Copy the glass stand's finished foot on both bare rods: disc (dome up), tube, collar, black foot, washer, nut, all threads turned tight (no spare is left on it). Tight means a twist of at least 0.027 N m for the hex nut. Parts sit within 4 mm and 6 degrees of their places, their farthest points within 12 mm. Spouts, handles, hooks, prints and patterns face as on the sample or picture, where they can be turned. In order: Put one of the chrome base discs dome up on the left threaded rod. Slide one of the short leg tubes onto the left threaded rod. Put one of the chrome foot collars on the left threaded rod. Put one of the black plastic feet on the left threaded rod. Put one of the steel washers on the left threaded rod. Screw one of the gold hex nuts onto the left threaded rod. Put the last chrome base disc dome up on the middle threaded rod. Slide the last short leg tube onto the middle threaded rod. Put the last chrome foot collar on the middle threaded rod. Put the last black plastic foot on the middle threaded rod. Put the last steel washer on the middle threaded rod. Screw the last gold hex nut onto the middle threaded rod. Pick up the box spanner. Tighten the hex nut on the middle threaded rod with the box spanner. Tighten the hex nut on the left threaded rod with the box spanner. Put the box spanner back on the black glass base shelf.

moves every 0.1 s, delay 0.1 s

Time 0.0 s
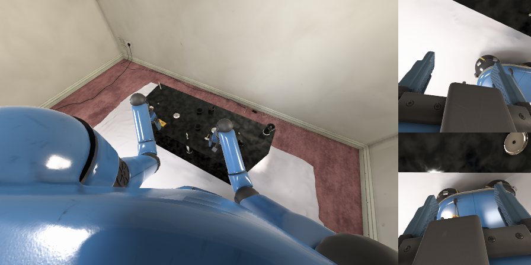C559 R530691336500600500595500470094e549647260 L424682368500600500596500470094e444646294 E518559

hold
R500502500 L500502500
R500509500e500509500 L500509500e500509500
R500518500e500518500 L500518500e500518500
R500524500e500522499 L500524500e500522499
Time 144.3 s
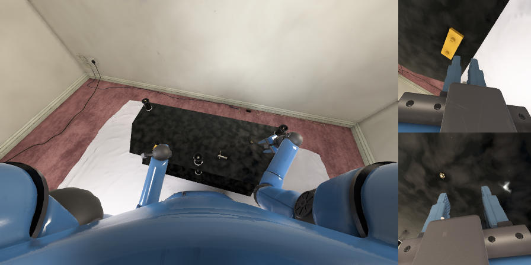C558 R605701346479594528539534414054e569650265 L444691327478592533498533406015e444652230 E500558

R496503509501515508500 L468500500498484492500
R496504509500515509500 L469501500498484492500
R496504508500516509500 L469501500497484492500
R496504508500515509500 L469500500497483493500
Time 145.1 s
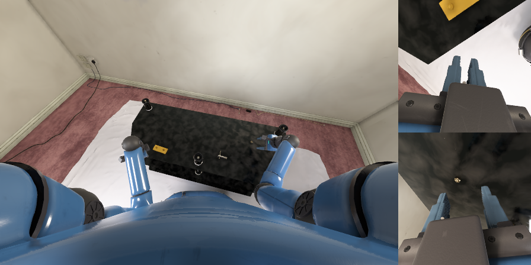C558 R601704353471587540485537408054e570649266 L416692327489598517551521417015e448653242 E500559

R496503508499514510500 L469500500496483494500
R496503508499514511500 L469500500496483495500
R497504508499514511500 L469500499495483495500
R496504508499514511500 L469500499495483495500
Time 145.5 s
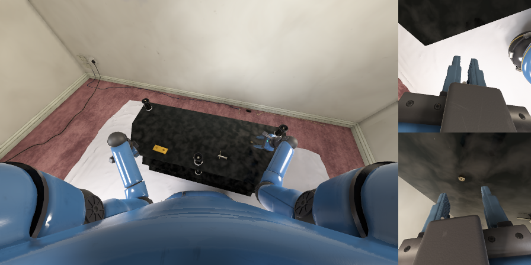C558 R599706357466582545460531414054e571649267 L402692326494599509573510432015e443653252 E500559

R496503509499514511500 L470500500495483496500
R496503509498514511500 L474499500496485497500
R496503508498513511500 L479499500496489498500
R496503508498513512500 L488499500498494499500
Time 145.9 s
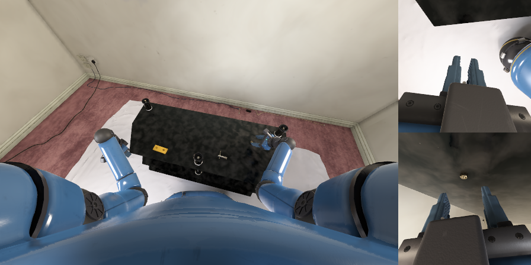C558 R597708362462577552435518426054e572648268 L389692326500600500588500453015e434650263 E500559

R496504508498513512500
R497504508498512512500
R497503507498511512500
R498501505499507507500
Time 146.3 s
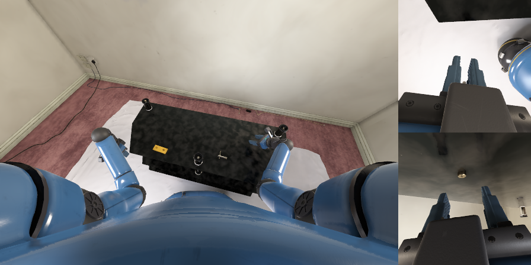C558 R596710365458571556420501439054e574648270 L388692326500600500589500454015e433650263 E500558

hold
L500500500
hold
R500500500500499500476
R500503500499493499500
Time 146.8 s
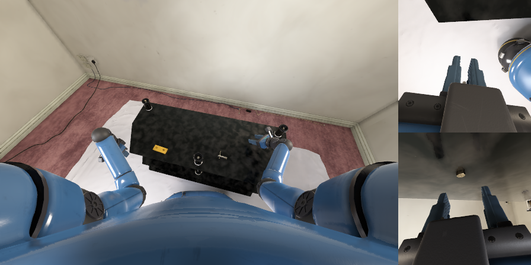C558 R595710366458571557419500441054e574648270 L388692326500600500589500454015e434650263 E500558

R500506500499486499500
R499507499499483500500
R499507499499483500500
R499506499500483500500
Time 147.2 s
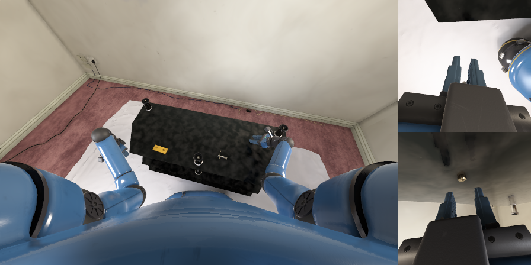C558 R595713365448572546433500425030e581642280 L388692326500600500589500454015e433650263 E500558

R499506498501484501500
R499508499501490501500
R500509500500496500500
R500506499
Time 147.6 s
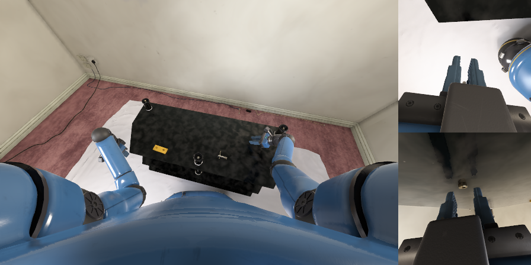C558 R595715365439570537448500415030e587636288 L388692326500600500589500454015e434650263 E500558

hold
R500500500
hold
R500500500500500500470
hold
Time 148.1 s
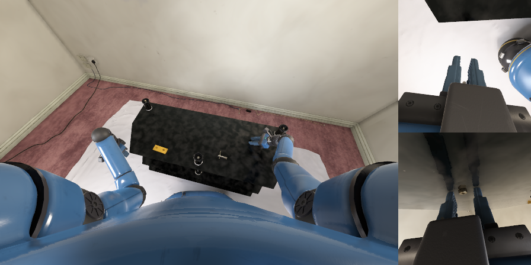C558 R594717365439571536449500414030e588634289 L388692326500600500589500454015e434650263 E500558

hold
hold
hold
hold
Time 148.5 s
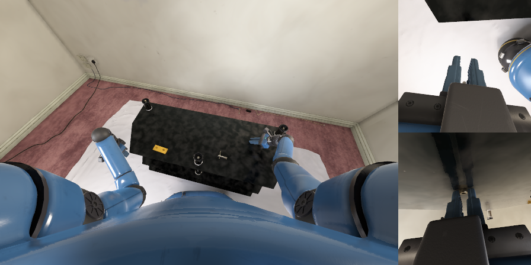C558 R595717365439571536449500414012e589634289 L388692326500600500589500454015e434650263 E500558

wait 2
R498492500
R494484498500499500500
R482480492500495499500
R470479488499492498500
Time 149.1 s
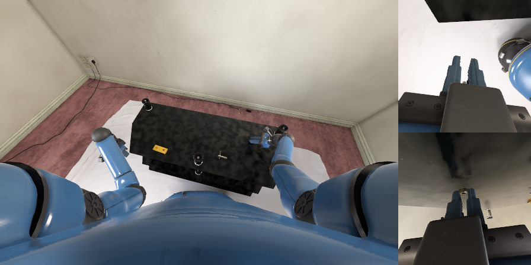C558 R593714364439571536450500414012e586638286 L388692326500600500589500454015e433650263 E500559

R460482484499488497500
R453486481499486497500
R451489480499485498500
R451490480499485499500
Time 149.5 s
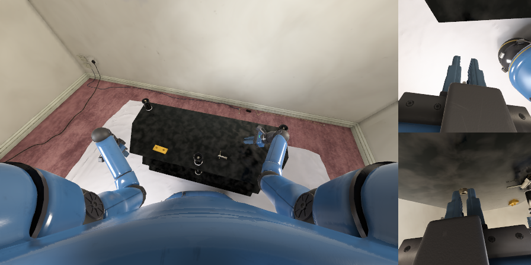C558 R577706358438575525464501407012e573646276 L388692326500600500589500454015e434650263 E500558

R450490480499485499500
R451490480499485500500
R451490480499485501500
R451490480499485501500
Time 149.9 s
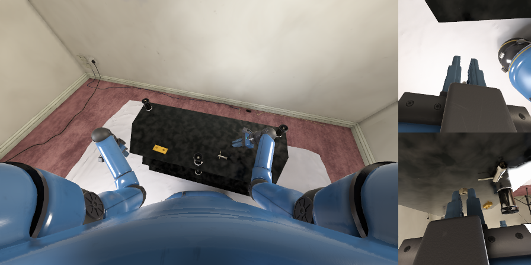C558 R555701349436576509486500401012e564649269 L388692326500600500589500454015e434650263 E500558

R451490480499485501500
R451490480499485502500
R452489480500485503500
R452489481500485504500
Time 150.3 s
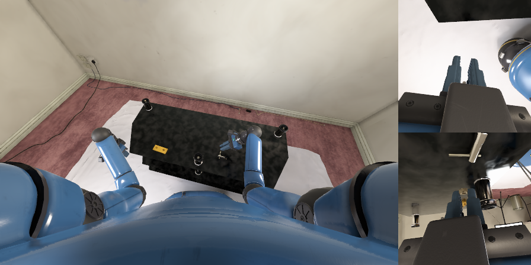C558 R533697340435576493510499400012e558651265 L388692326500600500589500454015e434650263 E500558

R455490482499486504500
R459491484499488504500
R468493487500491504500
R478495492500494503500
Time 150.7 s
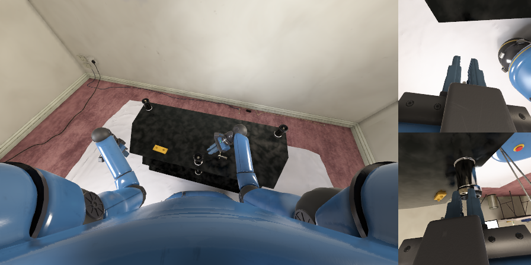C558 R513693331434572478530499405012e554651264 L388692326500600500589500454015e434650263 E500558

R489497496
R497498499500499500500
hold
hold
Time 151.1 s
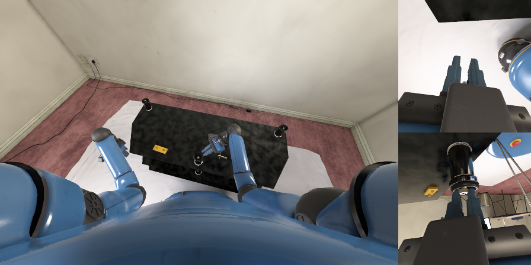C558 R508691329434571475536500407012e553651264 L388692326500600500589500454015e434650263 E500558

R492501498
R484501495
R477502492
R475503491
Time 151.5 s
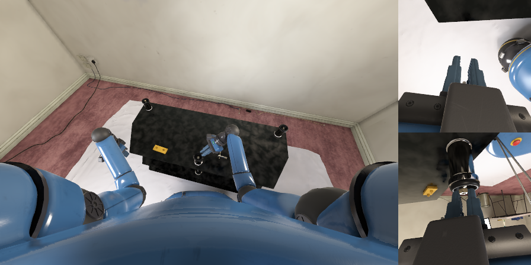C558 R504692328434571475536500407012e553651263 L388692326500600500589500454015e433650263 E500558

R483507494
R492509497
R497506499
hold
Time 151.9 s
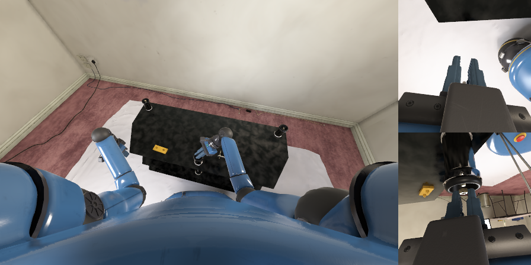C558 R496694325434571475536500407012e552652262 L388692326500600500589500454015e434650263 E500558

hold
hold
R501500500
R501502500
hold
